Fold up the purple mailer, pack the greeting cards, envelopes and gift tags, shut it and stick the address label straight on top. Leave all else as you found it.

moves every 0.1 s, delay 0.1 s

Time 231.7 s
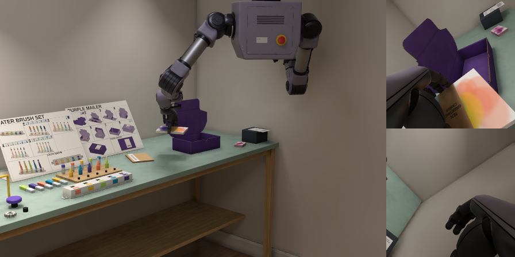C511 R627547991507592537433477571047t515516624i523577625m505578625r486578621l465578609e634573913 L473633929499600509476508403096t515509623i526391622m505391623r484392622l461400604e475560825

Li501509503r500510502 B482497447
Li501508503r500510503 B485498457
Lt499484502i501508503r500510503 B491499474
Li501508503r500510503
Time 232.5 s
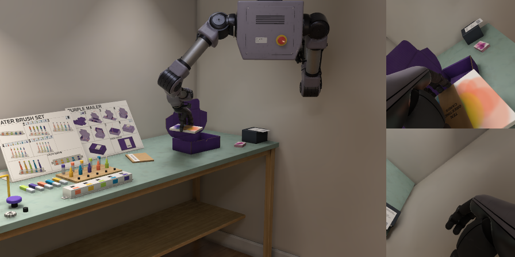C511 R652548973514592536447477581047t515516624i523577625m505578625r486578621l465578609e645573894 L490633938501600509459508409096t515509623i526391623m505391623r484392621l461400604e474560836

L500500500i501508503r500510503
Li501508503r500510503
Li501508502r500511502
Li501508502r500511502
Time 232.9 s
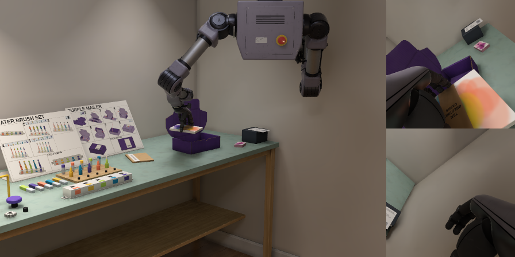C511 R652548973514592536447477581047t515516624i523577625m505578625r486578621l465578609e645573894 L490633938501600509459508409096t514509623i526391623m505391623r484391622l461400604e474560836

Li501508502r500510502
L502500503500497500500i501508503r500510503
L505502510500490500500i501508503r500510503
L509504515501484500500i501508503r500510503
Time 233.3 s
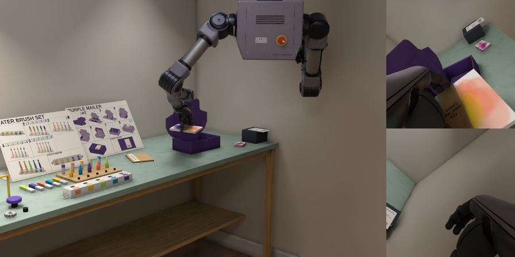C511 R652548973514592536447477581047t515516624i523577625m505578625r486578621l465578609e645573894 L490633939500600509463508407096t514509623i526391623m505391623r484391621l461400604e475561836

L510504516501483500500i501508502r500510503
L510504516501483500500i501508502r500511502
L510504517501482500500i501508502r500510502
L510505516501482500500i501508503r500510502
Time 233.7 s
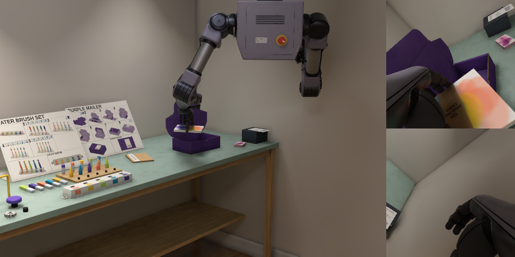C511 R652548973514592536447477581047t515516624i523577625m505578625r486578621l465578609e645573894 L494635946499600510488510401096t514509623i526391622m505391623r484392621l461400604e490572837

L510504516501483500500i501508503r500510503
L510504516501483500500i501508503r500510503
L510504516501483500500i501508503r500510503
L509504516500483500500i501508502r500510502
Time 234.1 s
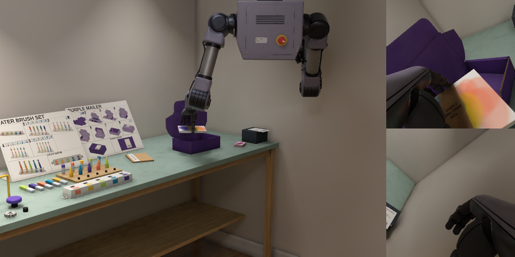C511 R652548973514592536447477581047t515516624i523577625m505578625r486578621l465578609e645573894 L499637953497599510514511402096t514509623i526391623m505391623r484391622l461400604e506580843

L510503517500483500500t500484502i501508502r500511502
L510503517501483500500i501508502r500510502
L510504516501483500500i501508503r500510503
L509504516501483500500t499484502i501508503r500510503
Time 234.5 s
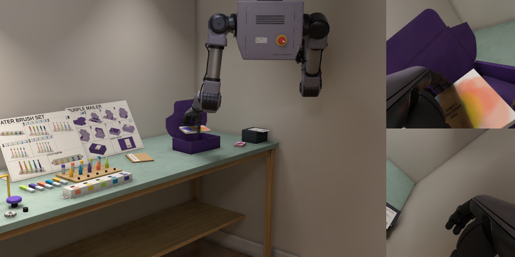C511 R652548973514592536447477581047t515516624i523577625m505578625r486578621l465578609e645573894 L503639960495599510540511409096t515509623i526391622m505391623r484392621l461400604e520584851

L509504516501484500500i501508503r500510503
L509504516500483500500i501508503r500510502
L510503516500483500500t498484502i501508502r500510502
L508502514501486500500i501508502r500510502
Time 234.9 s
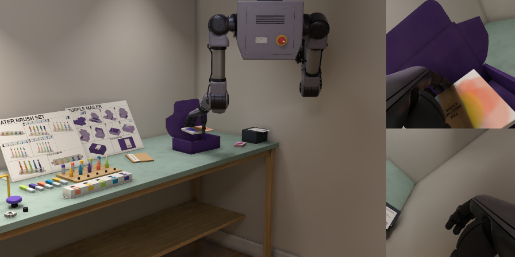C511 R652548973514592536447477581047t515516624i523577625m505578625r486578621l465578609e645573894 L507641967493599509562511422096t515509623i526391623m505391623r484392621l461400604e530585862

L504501507i501508502r500510503
Li501508503r500510503
Li501508503r500510503
Li501508503r500510502
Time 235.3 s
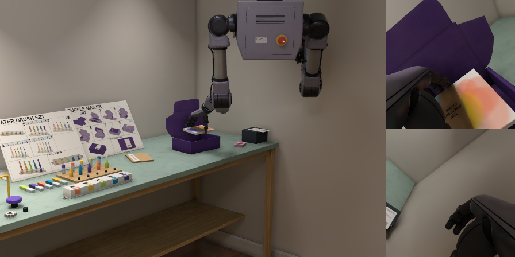C511 R652548973514592536447477581047t515516624i523577625m505578625r486578621l465578609e645573894 L509641970492599509569512428096t515509623i526391623m505391623r484392622l461400604e534584867

L498504501500500501500i501508502r500510502
L496512503i501508502r500510502
L494517505501499501500i501508502r500510503
L493519506i501508503r500510503
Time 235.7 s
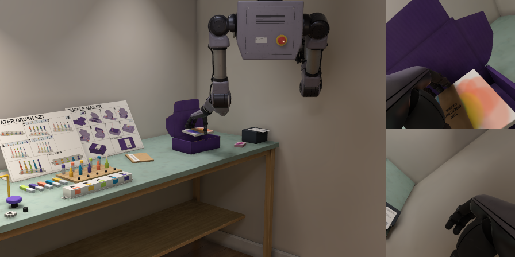C511 R652548973514592536447477581047t515516624i523577625m505578625r486578621l465578609e645573894 L507645971491599509569513429096t515509623i526391622m505391623r484392621l461400604e533584868

L495519505501499500500i501508503r500510503
L497520502t499484502i501508503r500510502
L499520500i501508503r500510502
L500520500i501508502r500510502
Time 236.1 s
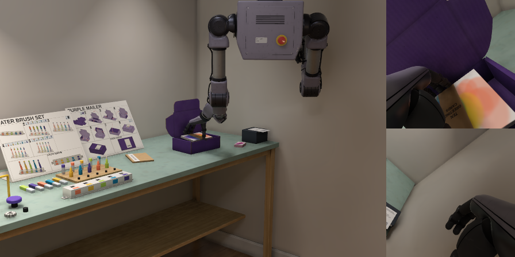C511 R652548973514592536447477581047t515516624i523577625m505578625r486578621l465578609e645573894 L506654972491599510570514430096t515509623i526391623m505391623r484392621l461400604e531584873

L500520500i501508502r500510503
L500521500i501508502r500510503
L500519501i501508503r500510503
L500514500i501508503r500510502
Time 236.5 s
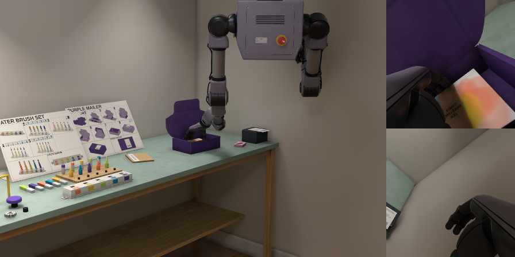C511 R652548973514592536447477581047t515516624i523577625m505578625r486578621l465578609e645573894 L505663972491599510570514430096t515509623i526391622m505391623r484392622l461400604e530583877

L500509500i501508503r500510502
Li501508502r500510502
Lt499491502i500504502m500503501r500506502
Lt500499500i500501500m500501500r500501500
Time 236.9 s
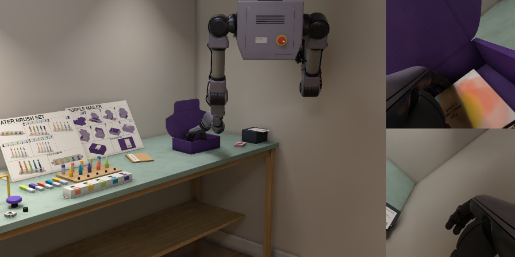C511 R652548973514592536447477581047t515516624i523577625m505578625r486578621l465578609e645573894 L505666973491599510570513430096t514509623i526391623m505391623r484392621l461400604e530582879

Lt500501500i500499500m500499500r500499500
Li500499499m500499499r500498499
Lt500501500i500496498m500497499r500497499l500499499
Lt500502500i500496498m500498499r500498499l500498499
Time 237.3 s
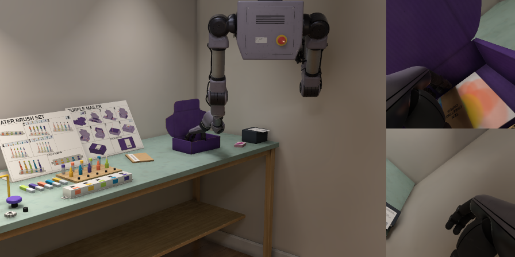C511 R652548973514592536447477581047t515516624i523577625m505578625r486578621l465578609e645573894 L505666973491599510570513430096t514510623i526392624m505390623r484391621l461400604e530582879

Lt500504499i501492496m500497498r500497498l499496498
Lt501504499i501493497r500498499
Li500496498r500499500
Lt501503499i500500499r500501501
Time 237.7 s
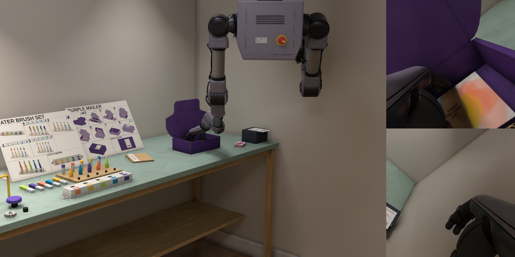C511 R652548973514592536447477581047t515516624i523577625m505578625r486578621l465578609e645573894 L506666972491599510570513430096t515513623i526389622m505388621r483388620l460397603e530582879

Li500501500m500498499
Lt500501499
Lt500499499m500497499
Lt500498500
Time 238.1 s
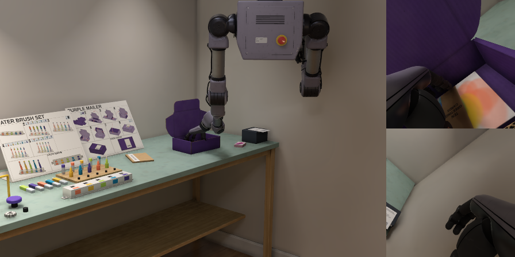C511 R652548973514592536447477581047t515516624i523577625m505578625r486578621l465578609e645573894 L506666972491599510570513430096t515514622i526394624m505388621r483389620l460397602e530582879

Lt500497501
Lt500496501
Lt501495502
Lt501494502
Lt501494502m500499500
Lt501494501
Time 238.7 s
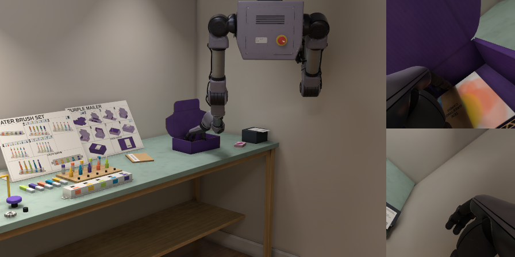C511 R652548973514592536447477581047t515516624i523577625m505578625r486578621l465578609e645573894 L506666972491599510570513430096t515511623i526394624m505386620r483389620l460397602e530582879

Lm500500501
hold
Lm500501500
Lt500496501m500502500
Lt500495501m500502501
Lt501493502i500498499m500505503r500505501l500501501
Lt501492502m500504502r500502501
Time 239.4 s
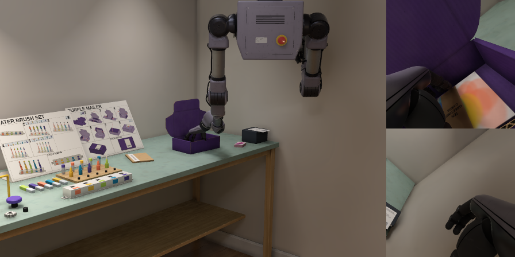C511 R652548973514592536447477581047t515516624i523577625m505578625r486578621l465578609e645573894 L506666973491599510570513430096t515508623i526394624m505388622r483389620l460397602e530582879

Lt501495501i501494497m500499499r500497498l500498498
Lt500502499i501492496l499495497
Lt500506498m500497499r500498498
Lt500508498i501495497m500500501
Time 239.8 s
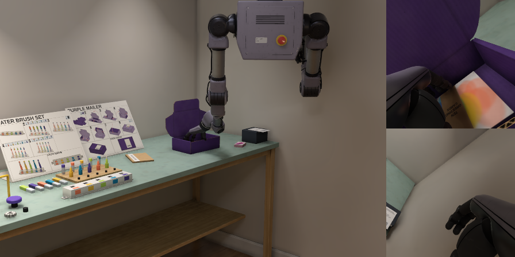C511 R652548973514592536447477581047t515516624i523577625m505578625r486578621l465578609e645573894 L506666973491599510570513430096t516507624i526393624m505388621r483388619l459394600e530582879

Lt500508498
Lt500507498
Lt500506498
Lt500505498
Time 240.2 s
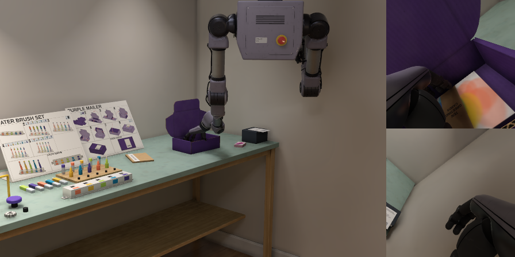C511 R652548973514592536447477581047t515516624i523577625m505578625r486578621l465578609e645573894 L505666973491599510570513430096t516515622i526392624m505388623r483389619l459393600e530582879

hold
hold
Lt500504499
hold
Lt500503498
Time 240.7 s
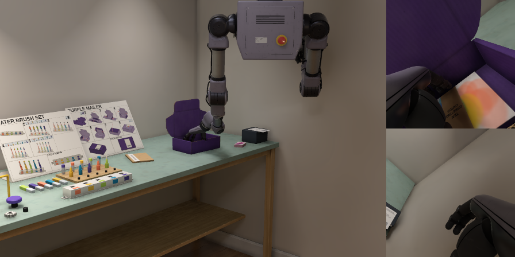C511 R652547973514592536447477581047t515516624i523577625m505578625r486578621l465578609e645573894 L505666973490599510570514430096t515517621i526392624m505389623r483389619l459393600e530582879

Lt500503498
hold
Lt500504498m500498499
hold
Li500497499l500501501
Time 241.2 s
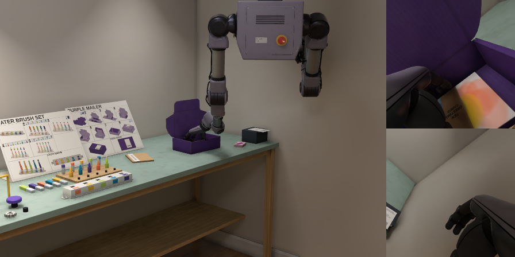C511 R652548973514592536447477581047t515516624i523577625m505578625r486578621l465578609e645573894 L505666973490599510570514430096t515517620i526392624m505390623r483389619l459393600e530582879

L500499499501500502500t500498502i499505502m500502502r500504502l502507504
R501501499 L501497499504500504500t500494503i499507502m500506502r501507503l502507505
L501497499504500504500t500490504m500509502r501510502
Lt500494502i500503500m500504501r500504501
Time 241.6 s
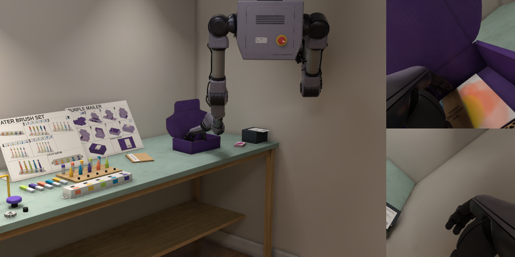C511 R652548972514592535447477581047t515516624i523577625m505578625r486578621l465578609e646574894 L505665972486598514569519430096t515514622i526398625m505394625r484394621l461399604e530583878

L500500501i500502500m500503500r500503500l501502501
L498500502t500497501m500503500r500503500
L498496502
L499490501t500498501i500502501r500504500l500501500
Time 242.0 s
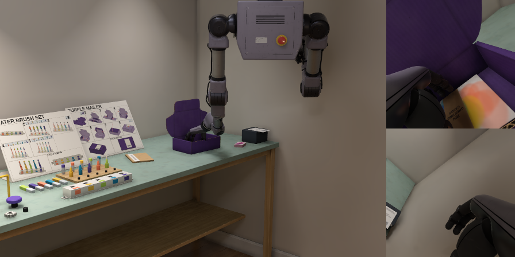C511 R652548972514592536447477581047t515516624i523577625m505578625r486578621l465578609e646574894 L505665973486598514569520430095t515510624i525401625m505400625r484399621l462404606e530583878

L500483500t500488503i500507501m500504500r500501500l500499499
L501477500498500498500t500480503i499511501m500506500
L501474499497500497500t500479503i499510501m500506501
L501473499497500497500t500507498i501493499m500497500
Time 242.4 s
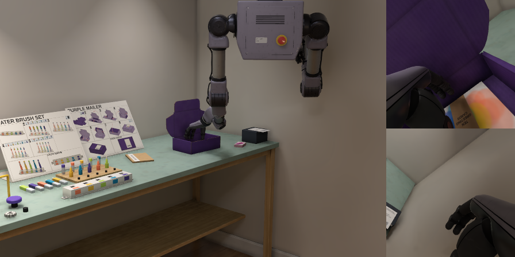C511 R652548972514592536447477581047t515516624i523577625m505578625r486578621l465578609e646574894 L505656973488598513569518430073t515495627i524410627m505405625r485401621l462407607e531583874

L504471496497500498500
L508466492t500513497
L501475480499497500500t500508498i501495499m500495500r500496500l499494497
L488491466500494499500t500508498i501493499m500493500r499494500l499493497
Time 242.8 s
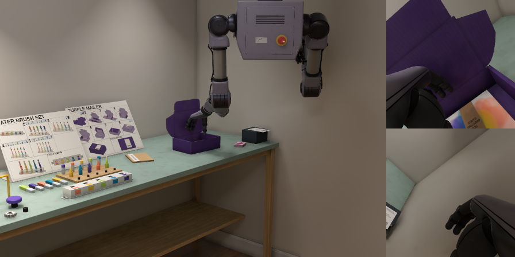C511 R652548973514592536447477581047t515516624i523577625m505578625r486578621l465578609e646574894 L507643970490599510570514430089t515505625i525401626m505401625r485401621l462406607e533584868

L478500458500492499500t500510497i501491497m500490498r499491499l498492496
L476502456499491500500t500511496i501490496m500490497r499490497l498490494
L475502456499490500500t500511494i501490494m500489494r499489494l498489493
L475502457500489499500t500512495i501489493m500489493r499489493l497487490
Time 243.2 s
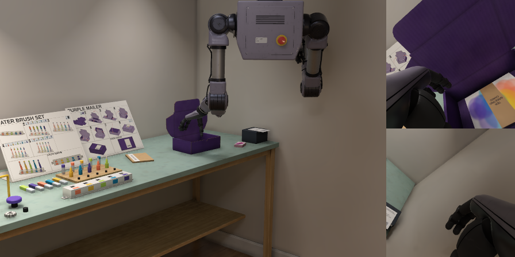C511 R652548972514592535447477581047t515516624i523577625m505578625r486578621l465578609e646574894 L498642951490599508578513439096t515517621i526390622m505389623r483389619l460397603e528584854

L471502459500488499500t500510495i501490493m500490493r499491494l498490492
L469502463499488499500r499494496
L465502467499486499500t500503498
L461502473499483499500
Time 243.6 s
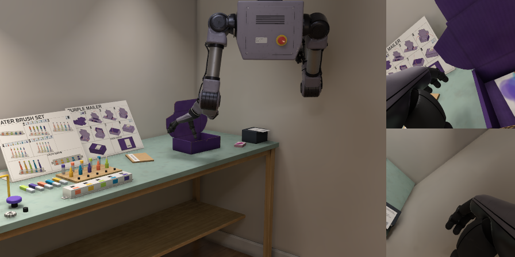C511 R652548972514592535447477581047t515516624i523577625m505578625r486578621l465578609e646574894 L485643934491599506588511454096t515525617i528379614m505378615r482379612l458389597e519582840

L458502481499482499500
L459502489499483499500
L459503495499482499500
L459502498499482499500
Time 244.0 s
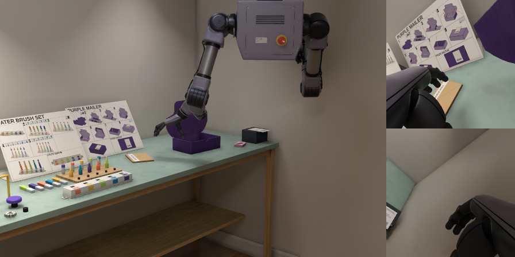C511 R652548972514592536447477581047t515516624i523577625m505578625r486578621l465578609e646574894 L467644926492600503598508479096t515526617i528378614m505377615r482378612l458389597e505578839

L459502499500482498500
L459502497499482498500
L458502494499482499500
L459502491499483499500
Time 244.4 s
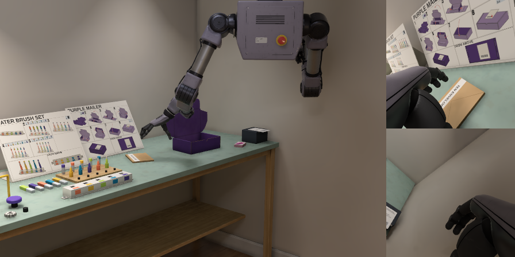C511 R652548972514592536447477581047t515516624i523577625m505578625r486578621l465578609e646574894 L449645925495600501600505507096t515526617i528378614m505377615r482378612l458389597e492575848

L458502485499482499500
L458502481499482499500
L469502484500487499500
L488500493500495500500
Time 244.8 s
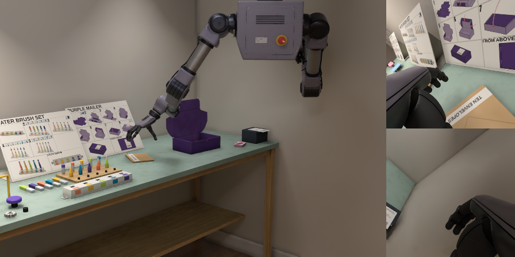C511 R652548972514592536447477581047t515516624i523577625m505578625r486578621l465578609e646574894 L431647918497600499594503533096t515526617i528378614m505377615r482378612l458389597e482570854

hold
L501500500
hold
L499507500
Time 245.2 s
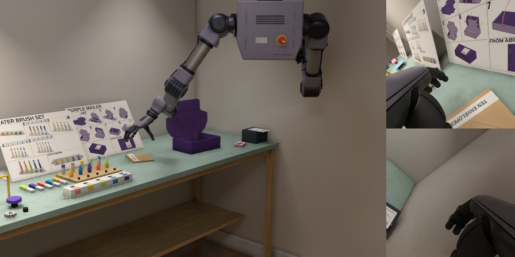C511 R652548972514592536447477581047t515516624i523577625m505578625r486578621l465578609e646574894 L429646917497600499593503535096t515526617i528378614m505377615r482378612l458389597e480569854

L499519501
L500526501
L500527501
L499528501
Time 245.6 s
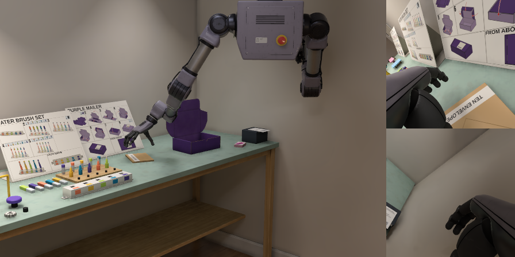C511 R652548972514592536447477581047t515516624i523577625m505578625r486578621l465578609e646574894 L429655917497600499594503535096t515526617i528378614m505377615r482378612l458389597e484572858

L500531500
L500528500
L501520500
L500511500
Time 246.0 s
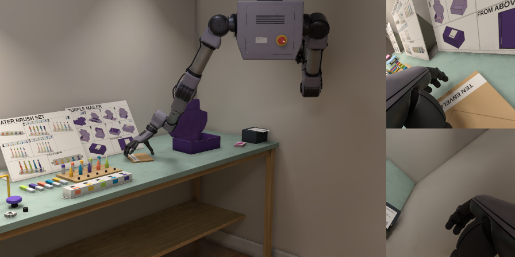C511 R652548972514592536447477581047t515516624i523577625m505578625r486578621l465578609e646574894 L429667918497600499594503535096t515526617i528378614m505377615r482378612l458389597e491575868

hold
hold
hold
Li500501501r500501500
L500500500t500496501i499505503m500504503r500504503l503511508
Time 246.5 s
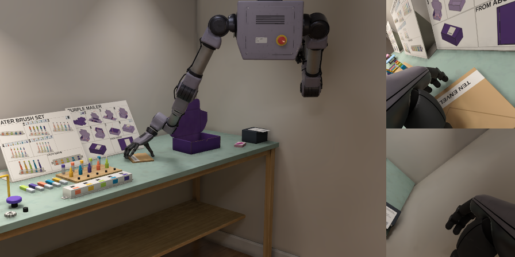C511 R652548972514592536447477581047t515516624i523577625m505578625r486578621l465578609e646574894 L429669918497600499594503535096t515526617i528378614m505377615r482378612l458389597e492575871

Lt500492503i499508505m500507505r501507505l503512508
Lt500490505i499510507m500510507r501510507
Lt500489506i499510507m500511507r501511507l501504502
Lt500492504i499511506m500511505r501511505l500502501
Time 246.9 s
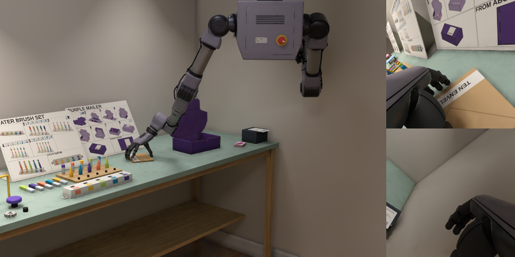C511 R652548972514592536447477581047t515516624i523577625m505578625r486578621l465578609e646574894 L429669918497600499594503535096t515519620i527387621m505386621r483387618l461402605e492575871

Lt500497501i499512504m500511503r501511502
Lt500491503i500504502m500500499r500501500l499496498
Lt500480506i500505502m500500499r500502501
Lt500470507i500508502m500501500r500503501
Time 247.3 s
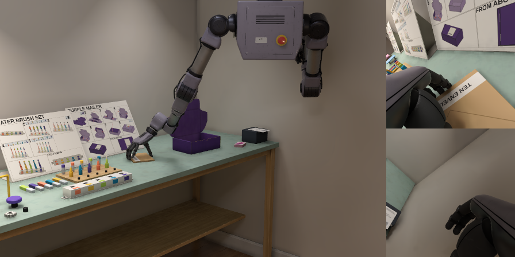C511 R652548972514592536447477581047t515516624i523577625m505578625r486578621l465578609e646574894 L429669918497600499594504535096t515519621i526392624m505392624r484393621l461402605e492575871

Lt501471506i499512503m500505501r500501500
Lt501474505r500502501
Lt502475505i499513504m500506501r500502501
Li499513504r500503501
Li499513504r500504501
hold
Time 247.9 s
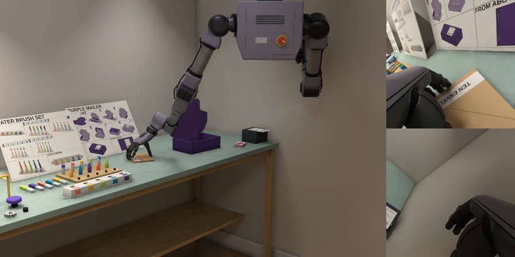C511 R652548972514592536447477581047t515516624i523577625m505578625r486578621l465578609e646574894 L429669918497600499594503535096t514515622i526391623m505391623r484391620l461401605e492575871

L500497499
L500490499
L499478499
L499464500
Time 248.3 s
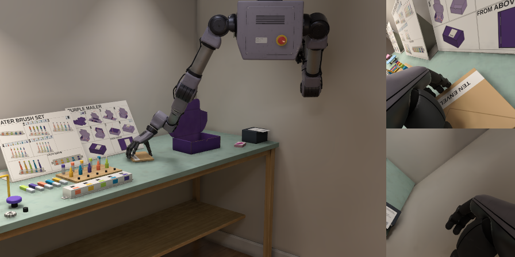C511 R652548972514592536447477581047t515516624i523577625m505578625r486578621l465578609e646574894 L429666918497600499593503535096t515514622i526391623m505391623r484391620l461401605e491575868

L511465506500504500500
L529479515500512500500
L543488519500517501500
L545490516500518501500
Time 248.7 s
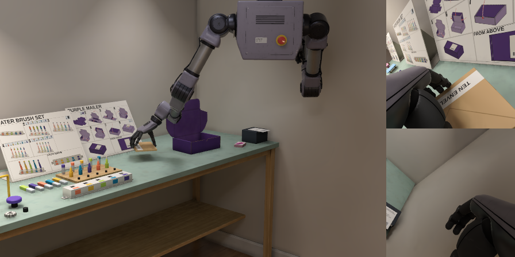C511 R652548972514592536447477581047t515516624i523577625m505578625r486578621l465578609e646574894 L437653922496600499597504524096t515514622i526391623m505391623r484392620l461401605e487574857

L542488511500518501500
L542486507501518501500
L543486503501519501500
L542486501500518501500
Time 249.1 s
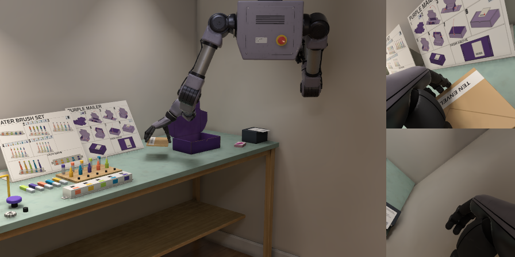C511 R652548972514592536447477581047t515516624i523577625m505578625r486578621l465578609e646574894 L456648926493600501600507497096t515514622i526391623m505391623r484392620l461401605e496577848

L541486502500518501500
L541486505501518501500
L542488509501518501500t502477504i499514504m500507501r499503501
L542490517501517501500
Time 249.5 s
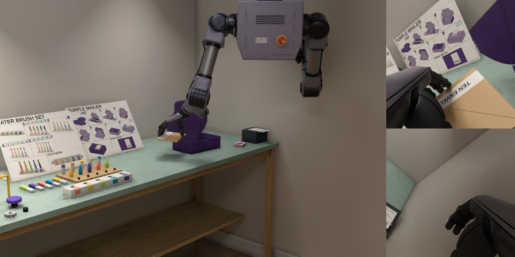C511 R652548972514592535447477581047t515516624i523577625m505578625r486578621l465578609e646574894 L474641927492600504595509469096t515514622i526391623m505391623r484392620l461401605e506579838

L539494525500516500500
L535497532500515500500
L533499538501513500500
L530501541501512500500
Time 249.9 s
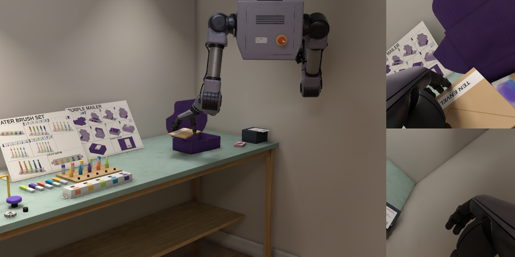C511 R652548972514592536447477581047t515516624i523577625m505578625r486578621l465578609e646574894 L491639939491599506585510448096t515514622i526391623m505391623r484392621l461401605e520582841

L526502542501511501500
L524503543501509501500t500478504i500514504r499503501
L523504544500509500500
L523504544500509500500
